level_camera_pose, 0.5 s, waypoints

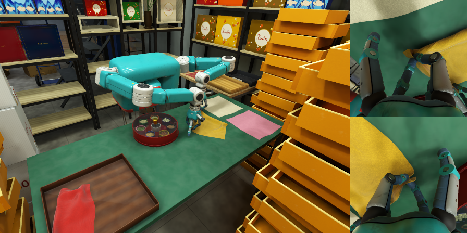R 127 629 911, 0 100 0, -94 0 35, 0, tips 0 -9 122, 76 0 121, 0 3 118, -76 0 121. L 182 603 1102, 0 100 1, 92 0 -39, 0, tips 0 22 122, 75 0 122, 0 13 118, -83 0 119. Base. Camera 648, 2 52 85, 100 -4 0
R532657478500600500406500535000t500500500i500500500m500500500r500500500 L545651526500600501592500461000t500500500i500500500m500500500r500500500 B500500500

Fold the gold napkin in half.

R533645477500600500408500540000t500523483m500474478 L551640522500600501587500451000t500476487i501500500m500527471r499500500
